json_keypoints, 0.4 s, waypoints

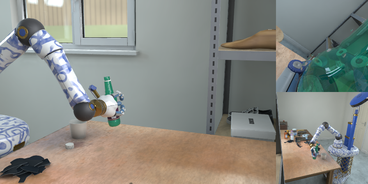R 538 292 883, 6 99 -12, 98 -3 21, 10, tips 0 2 143, 18 11 148, -14 9 147. Camera 1057 -810 1174, -36 91 -20, 93 37 0
{"arm": {"points": [531.6, 172.7, 897.1, 523.5, 292.1, 879.4, 553.2, 291.2, 885.8], "thumb": [0.0, 1.5, 143.4], "index": [17.9, 11.2, 147.6], "middle": [-14.3, 9.2, 147.1]}}

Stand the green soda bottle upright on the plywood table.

{"arm": {"points": [531.3, 176.8, 851.1, 525.4, 296.8, 837.7, 553.7, 295.1, 840.5], "thumb": [0.0, 13.0, 136.6], "index": [13.6, 6.0, 146.2], "middle": [-8.7, 1.9, 144.7]}}
